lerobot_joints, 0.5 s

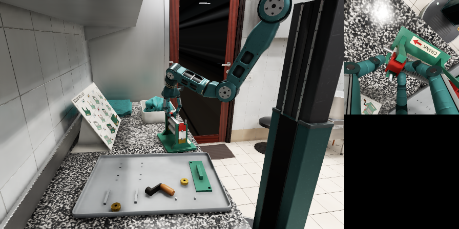R joints 38 18 93 -28 -83 -140, 395 -312 984, -3 0 -100, -13 99 1, 34, tips 0 -44 153, 13 8 152, -14 8 153. Torso joints 832. Base. Camera 590 753 1358, -17 -93 -33, -98 18 1
{"j1.pos": 37.8, "j2.pos": 18.0, "j3.pos": 93.4, "j4.pos": -28.0, "j5.pos": -82.8, "j6.pos": -139.5, "grip.pos": 23, "thumb_x.pos": 0.0, "thumb_y.pos": -43.8, "thumb_z.pos": 152.6, "index_x.pos": 13.5, "index_y.pos": 7.8, "index_z.pos": 152.0, "middle_x.pos": -13.7, "middle_y.pos": 7.9, "middle_z.pos": 153.0, "t1.pos": 832.3, "forward.pos": 0.0, "left.pos": 0.0, "turn_left.pos": 0.0}

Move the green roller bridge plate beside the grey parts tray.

{"j1.pos": 37.2, "j2.pos": 18.2, "j3.pos": 97.7, "j4.pos": -27.9, "j5.pos": -87.1, "j6.pos": -138.3, "grip.pos": 21, "thumb_x.pos": 0.0, "thumb_y.pos": -42.9, "thumb_z.pos": 152.8, "index_x.pos": 13.0, "index_y.pos": 7.1, "index_z.pos": 151.9, "middle_x.pos": -12.9, "middle_y.pos": 7.0, "middle_z.pos": 152.8, "t1.pos": 832.3, "forward.pos": 0.1, "left.pos": 0.0, "turn_left.pos": 0.0}
